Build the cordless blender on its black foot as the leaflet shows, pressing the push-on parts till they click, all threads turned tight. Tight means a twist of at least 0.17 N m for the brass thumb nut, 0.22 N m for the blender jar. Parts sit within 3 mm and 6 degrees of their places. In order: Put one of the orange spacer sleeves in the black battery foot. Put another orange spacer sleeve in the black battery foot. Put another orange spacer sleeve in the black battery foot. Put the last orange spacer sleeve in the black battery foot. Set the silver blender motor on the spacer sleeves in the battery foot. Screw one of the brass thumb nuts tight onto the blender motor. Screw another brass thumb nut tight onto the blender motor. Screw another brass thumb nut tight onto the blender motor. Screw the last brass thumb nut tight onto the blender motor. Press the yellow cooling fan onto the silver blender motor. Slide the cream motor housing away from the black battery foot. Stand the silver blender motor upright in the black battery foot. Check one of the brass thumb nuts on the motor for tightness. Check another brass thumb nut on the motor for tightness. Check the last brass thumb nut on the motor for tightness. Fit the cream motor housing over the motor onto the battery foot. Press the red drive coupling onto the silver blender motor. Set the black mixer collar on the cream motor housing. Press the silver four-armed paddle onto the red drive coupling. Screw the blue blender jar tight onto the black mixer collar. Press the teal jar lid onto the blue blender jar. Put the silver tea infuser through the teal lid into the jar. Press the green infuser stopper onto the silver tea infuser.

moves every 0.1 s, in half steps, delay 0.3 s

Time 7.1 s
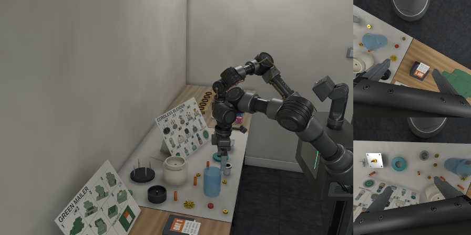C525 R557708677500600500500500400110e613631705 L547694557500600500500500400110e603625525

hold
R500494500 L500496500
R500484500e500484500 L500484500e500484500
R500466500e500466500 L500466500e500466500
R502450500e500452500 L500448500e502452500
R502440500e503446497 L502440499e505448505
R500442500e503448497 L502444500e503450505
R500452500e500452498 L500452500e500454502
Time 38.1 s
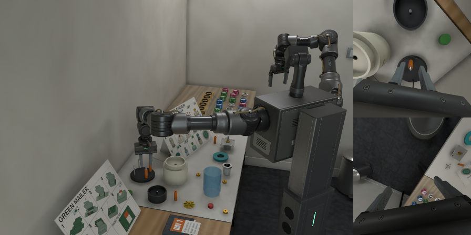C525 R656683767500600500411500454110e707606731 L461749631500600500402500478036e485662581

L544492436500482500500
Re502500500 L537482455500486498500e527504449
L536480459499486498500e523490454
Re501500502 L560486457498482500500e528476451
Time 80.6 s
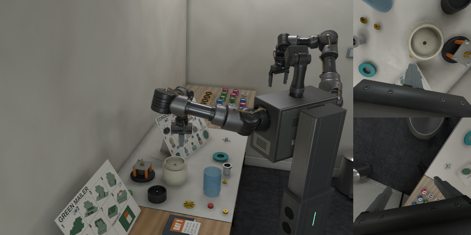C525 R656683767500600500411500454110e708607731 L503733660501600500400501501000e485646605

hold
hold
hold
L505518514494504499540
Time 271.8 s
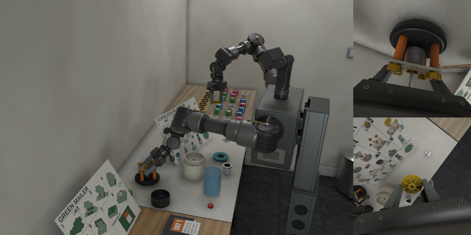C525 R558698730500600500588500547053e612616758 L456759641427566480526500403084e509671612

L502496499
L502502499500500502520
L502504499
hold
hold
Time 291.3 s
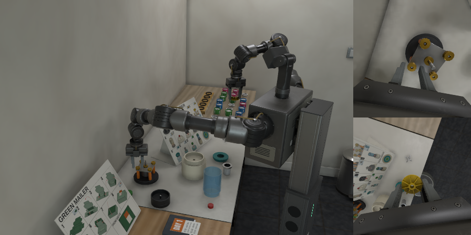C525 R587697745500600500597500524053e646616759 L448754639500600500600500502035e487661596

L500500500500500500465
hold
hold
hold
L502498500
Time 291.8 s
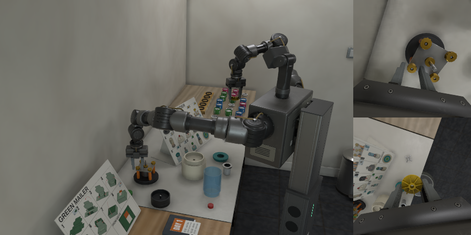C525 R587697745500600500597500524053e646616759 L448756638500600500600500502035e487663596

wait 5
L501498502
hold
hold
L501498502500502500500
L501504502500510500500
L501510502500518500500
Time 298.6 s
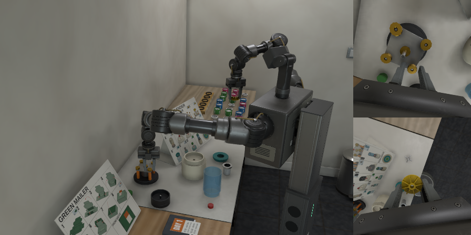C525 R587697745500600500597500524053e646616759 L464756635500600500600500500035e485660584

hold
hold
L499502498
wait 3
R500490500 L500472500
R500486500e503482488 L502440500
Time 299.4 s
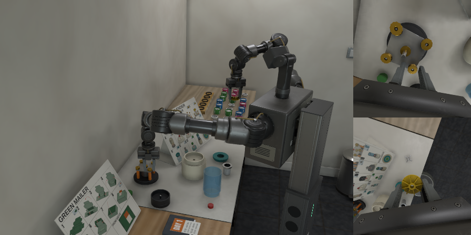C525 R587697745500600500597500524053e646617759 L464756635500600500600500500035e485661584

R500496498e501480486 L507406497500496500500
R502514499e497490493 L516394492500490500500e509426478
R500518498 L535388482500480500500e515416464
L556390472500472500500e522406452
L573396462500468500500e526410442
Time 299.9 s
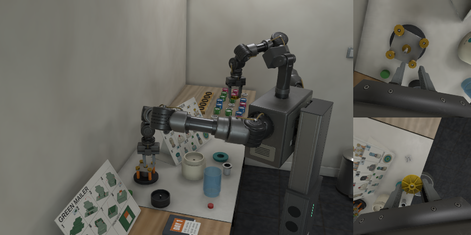C525 R587696745500600500597500524053e647614758 L464747635500600500600500501035e486655583

L580396457500466500500e533408440
L582400456500466498500e536416443
L580404457500468498500e542418446
L573412462499472498500e540432452
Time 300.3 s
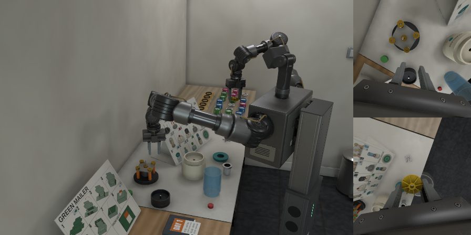C525 R587698745500600500597500524053e646614758 L473726631500600500599500516035e489638574

L566422466498474500500e541438458
L554438474499478498500e538448468
L540452481500484498500e530460476
L523472489e518476486
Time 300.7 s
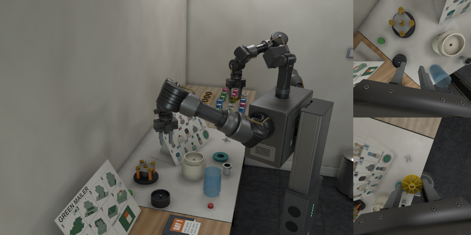C525 R587698744500600500597500524053e646614758 L488707623499600501593500536035e497623563

R500500500 L510490494498496500500e505492495
L500500498e501498502
hold
hold
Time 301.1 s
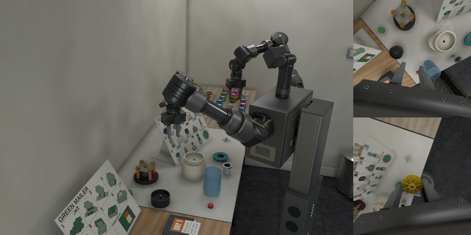C525 R587698744500600500597500524053e646614758 L496697619500600501588500547035e503615557

B500500503
B500500510
B501500522
L499502498 B501500535
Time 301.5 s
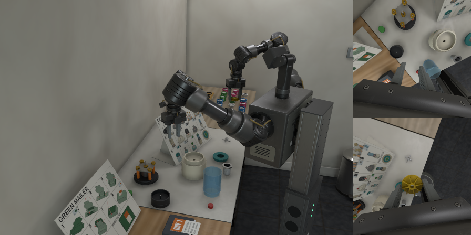C525 R587698744500600500597500524053e646614758 L496697618500600500588500547035e503615558

R497500497 B501500547
B501500556
R497498495 L501500496 B502500564
B502500571
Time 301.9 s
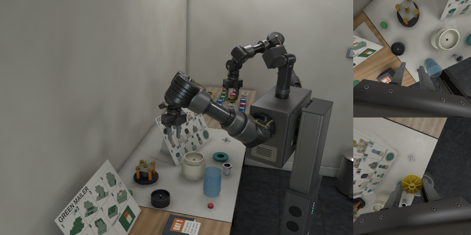C525 R580698742500600500596500529053e639614759 L497697611500600500585501552035e506615551

R498500500500498500500 L500500498 B502500577
B502500581
B502500583
R500498498 B502500583
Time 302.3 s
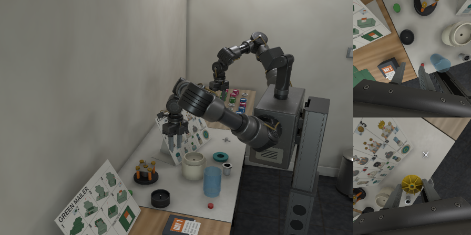C525 R558698731500600500589500546053e612614758 L499698587500600500575500566035e519615530

L502498499 B502500582
B502500577
B502500573
B502500564
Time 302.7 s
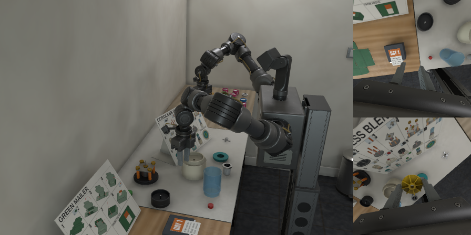C525 R532698711500600500575500566053e579614750 L509698558500600500557500582035e542615507

R501500502 L500500502 B502500557
B501500547
R501500502 L500500502 B501500536
L499498504 B500500525
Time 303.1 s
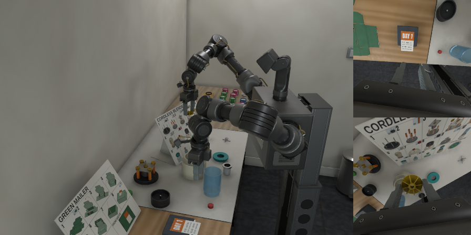C525 R513698686500600500558500581053e547614733 L525698531500600500537500593035e571615488

R503500505 B500500512
R501500504500502500500
R501500504 L499500504
hold
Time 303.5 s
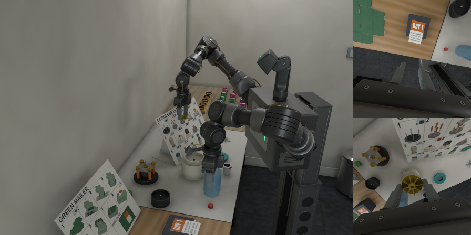C525 R507698675500600500550500586053e539614727 L533698522500600500529500596035e580615485

hold
hold
hold
hold
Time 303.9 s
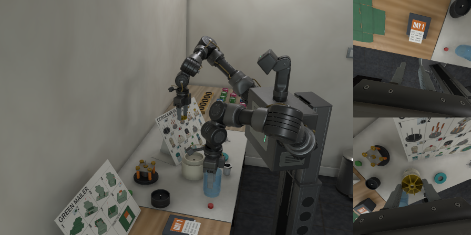C525 R507698676500600500551500586053e539614727 L533698523500600500528500596035e581615485

hold
R482514490500498500500
R462528477500496500500
R441546461500494500500
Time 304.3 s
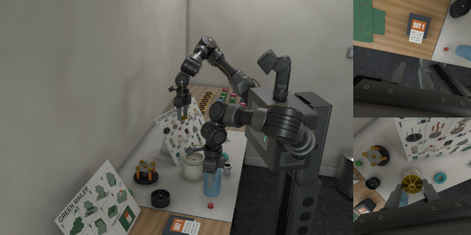C525 R507698675500600500551500586053e539614727 L533698522500600500528500596035e581615485

R429554454500494500500
R420562448500494500500
R414564447500492502500e438536422
R411568444500492502500e437550419
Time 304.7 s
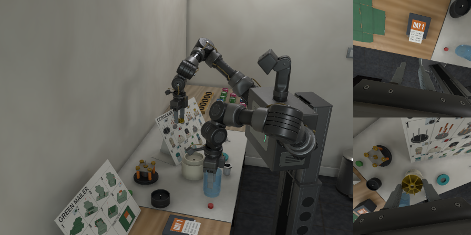C525 R501703672501600500549500587053e533617722 L534697523500600500528500596035e581615485

R411568444500492502500e440562422
R411570444500492502500
R411568444500492502500
R414568447500492502500
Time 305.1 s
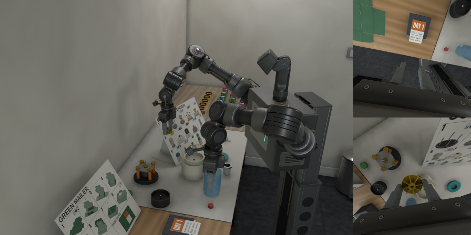C525 R485715662501600500544499590053e521624707 L533698523500600500528500596035e581615485

R421568450500492502500e463576413
R434566460
R450562470500496502500
R469550482
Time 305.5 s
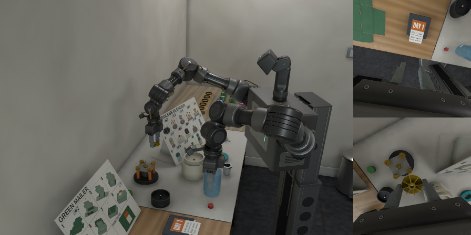C525 R469728651501600500540499592053e512636690 L533698523500600500528500596035e581615485

R486538490e491544486
R497522497
R500514500
hold
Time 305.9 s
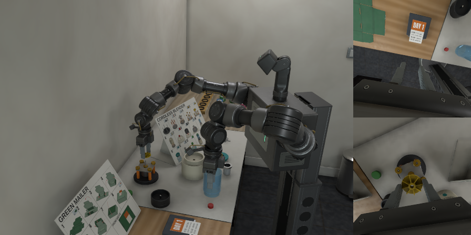C525 R458740645501600500537500593053e507649677 L533698522500600500528500596035e581615485

R500502500
hold
hold
hold
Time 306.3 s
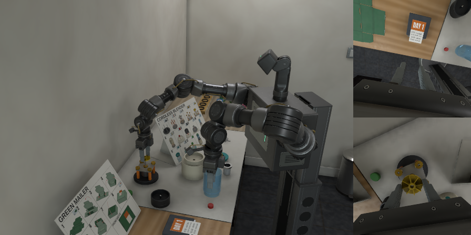C525 R458743644500600500537500593053e507653677 L533698523500600500528500596035e581615485

R501502502
R501506502
R500510502
R500512500
R500514500
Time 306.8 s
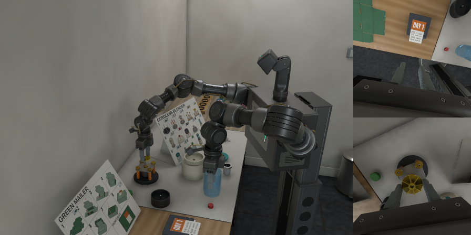C525 R458743644500600500537500593053e507653677 L533698523500600500528500596035e581615485

R500514500
R500512500
R500508500
hold
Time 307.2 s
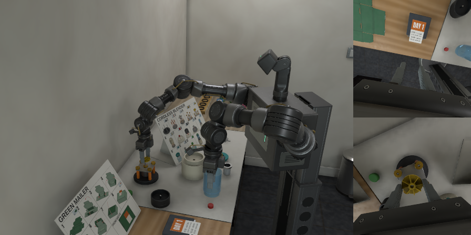C525 R458746645500600500537500593053e506655677 L533698522500600500528500596035e581615485

hold
hold
R502510500
R502520500
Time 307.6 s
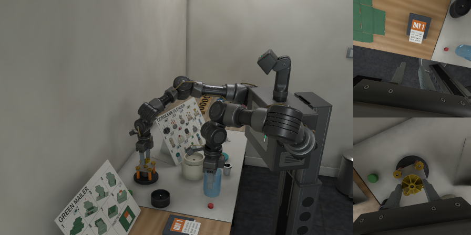C525 R458747645500600500537500593053e506656677 L533698522500600500528500596035e581615485

R500528500
R500528500
R500524500
R502520500
R500510500
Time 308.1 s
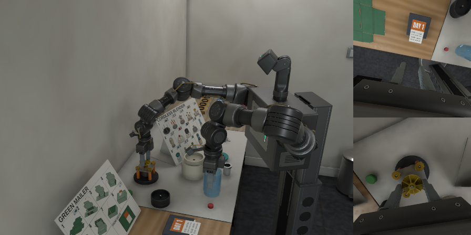C525 R458750645500600500537500593053e506658677 L533698523500600500528500596035e581615485

hold
hold
hold
R500500500500500500514
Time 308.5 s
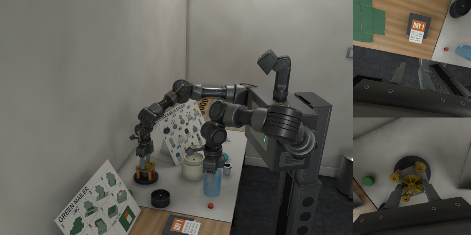C525 R458754645500600500537500593053e506661677 L533698522500600500528500596035e581615485

hold
hold
hold
hold
hold
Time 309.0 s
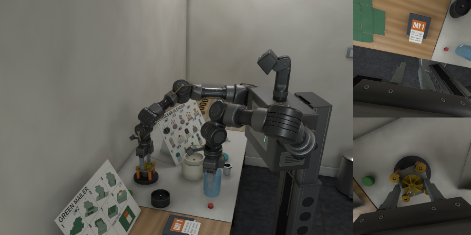C525 R458754645500600500537500593067e506661677 L533698522500600500528500596035e581615485

R500472500
R504444501
R518418504
R541418508
R576434518
R607462524500500500495e520450595
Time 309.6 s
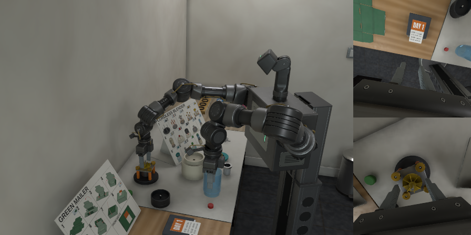C525 R458750645500600500537500593067e506657677 L533698522500600500528500596035e581615485

R627484528e522468598
R631492527e522480588
R634494526e521490577
R634496526e520492562
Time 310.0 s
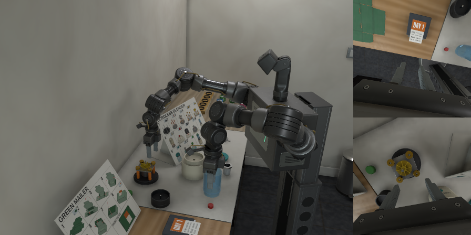C525 R471737647500600500537500593067e509647691 L533698522500600500528500596035e581615485

R632498525500502498500e519492552
R627500526
R618506524
R602512520
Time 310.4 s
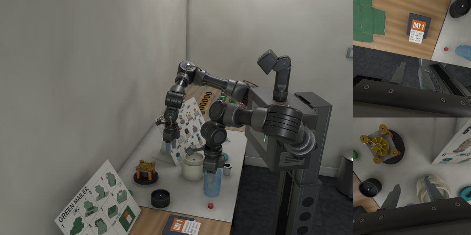C525 R495736652499600500537500593062e513643706 L533698523500600500528500596035e581615485

R573524513
R545530509
R521526505
R508516502
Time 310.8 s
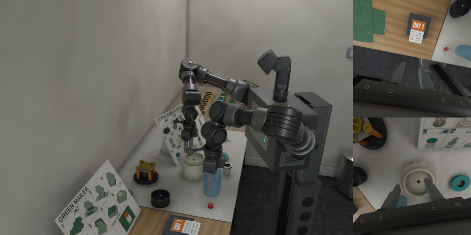C525 R517737657499600500538500593062e515643712 L534698523500600500528500596035e581615485

hold
hold
hold
R500514500
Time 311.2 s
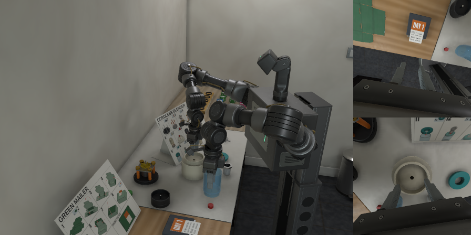C525 R523741658500600500538500593062e514647712 L533698522500600500528500596035e581615485

R500530500
R500542500e490528489
R500542500
R500536500
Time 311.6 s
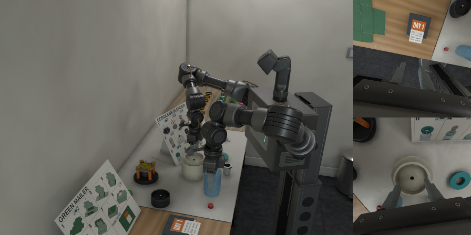C525 R523743658500600500538500593062e514647712 L533698522500600500528500596035e581615485

R502530500500500500540
R500518500500500500540
R500512500500500500540
R498504500500500502540
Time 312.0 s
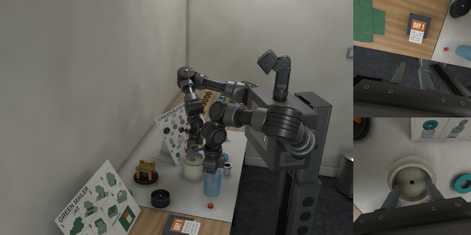C525 R523750658500600500538500593062e512653710 L533698522500600500528500596035e581615485

R500502500500500500533
hold
hold
hold
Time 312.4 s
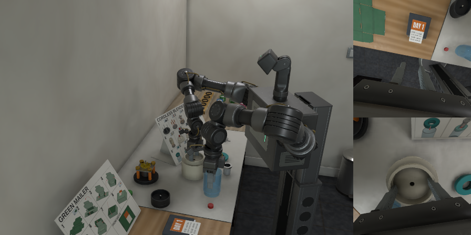C525 R523752658500600500537500593080e512655710 L533698522500600500528500596035e581615485

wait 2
R496476499
R486448497
R460424488
R434420482
R411420475
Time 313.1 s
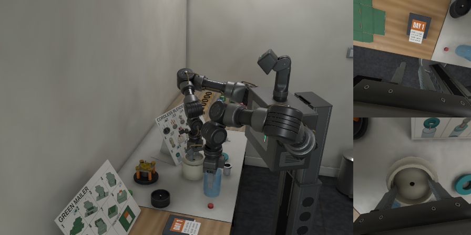C525 R523752658500600500538499593081e512655710 L533698523500600500528500596035e581615485

R400424472e509446481
R394426471e507440463
R392426470e508434450
R392426470500500502500e506442442
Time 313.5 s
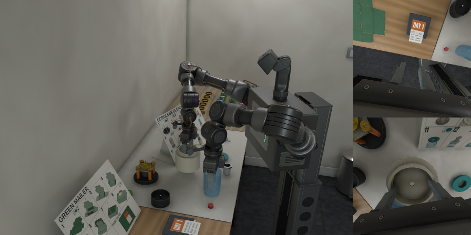C525 R512737655500600500538500593081e514644711 L534698523500600500528500596035e581615485

R390430470e501456434
R388438469
R390454470
R402484472
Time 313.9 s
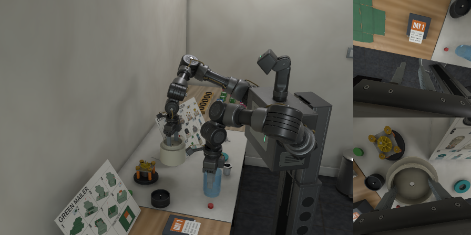C525 R492723649501600500537500593082e515633702 L533698523500600500528500596035e581615485

R421514479
R451534488
R478538497
R496528501
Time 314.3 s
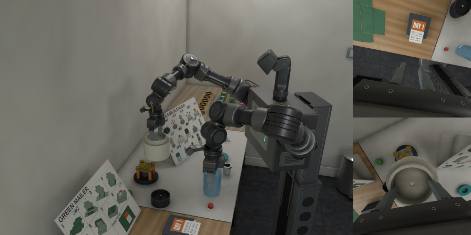C525 R471714643501600500537500593082e514630687 L533698522500600500528500596035e581615485

R501516502
R502506500
hold
hold
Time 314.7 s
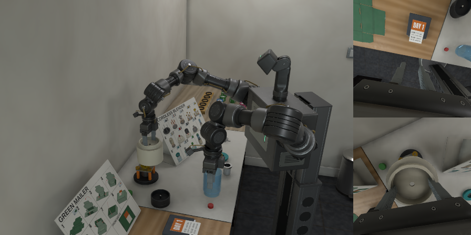C525 R465720642500600500537500593082e511635681 L533698522500600500528500596035e581615485

hold
hold
hold
R486504505
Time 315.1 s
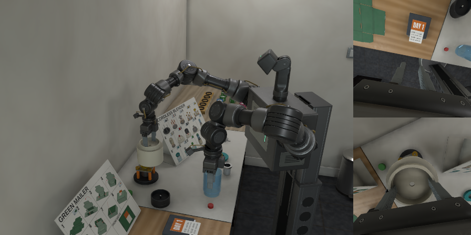C525 R465721642500600500538500593082e511636681 L533698522500600500528500596035e581615485

R471514511
R461532515
R466546514
R479560509
R493566504
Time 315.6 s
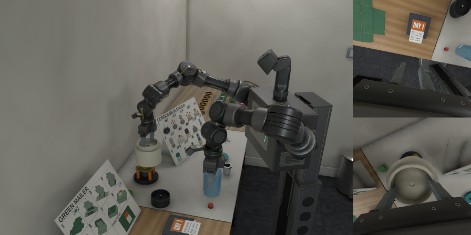C525 R462723643500600500537500593082e511637680 L534698522500600500528500596035e581615485

R500564500
R502556500
R500544498
R500532500
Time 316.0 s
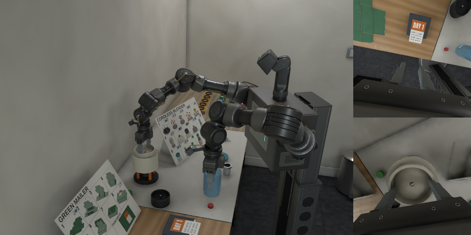C525 R458734645500600500538500593082e508645678 L533698522500600500528500596035e581615485

R500516500
hold
R502498500
hold
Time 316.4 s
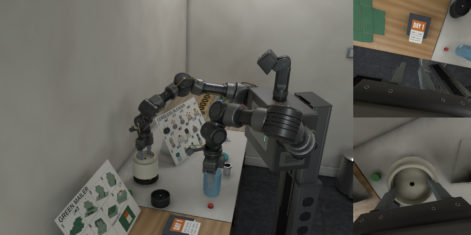C525 R458743645500600500538500593082e507651678 L533698522500600500528500596035e581615485

hold
R500502500
R500506500
R500510500
R502512499
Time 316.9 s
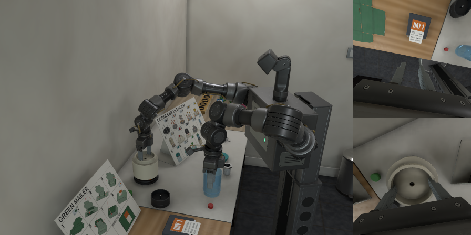C525 R458743645500600500538500593082e507652678 L533698522500600500528500596035e581615485

R502512500
R502512500
R500510500
R500510500
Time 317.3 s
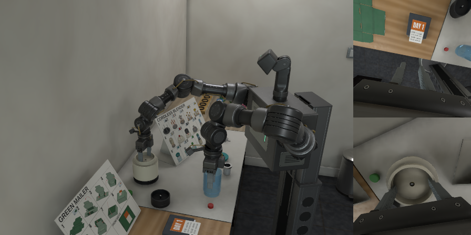C525 R458745645500600500538500593082e507653677 L533698522500600500528500596035e581615485

R500510500
R500512500
R500512498
hold
